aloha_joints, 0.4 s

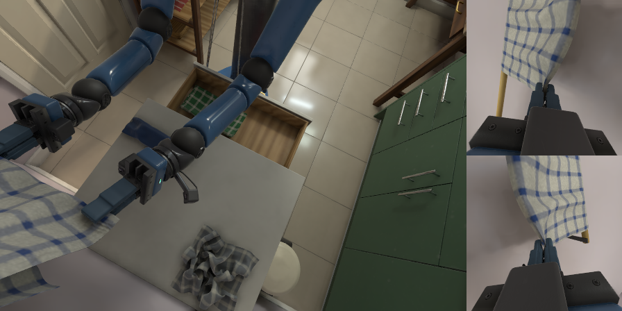R joints -9 39 70 0 10 -90, 833 -90 1176, 85 14 50, -49 -8 87, 8. L joints -9 38 71 -1 10 -89, 831 102 1174, 86 -13 50, 49 -8 -87, 9. Torso joints 587. Base. Camera 759 265 1521, -30 -6 -95, -45 89 8
[-0.149, 0.672, 1.247, -0.012, 0.176, -1.557, 0.09, -0.165, 0.685, 1.228, 0.008, 0.183, -1.579, 0.08, 0.587, 0.000, 0.000, 0.000]

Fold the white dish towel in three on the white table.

[-0.157, 0.566, 1.604, 0.017, -0.194, -1.584, 0.06, -0.174, 0.575, 1.586, -0.039, -0.184, -1.529, 0.05, 0.587, 0.000, 0.000, 0.000]
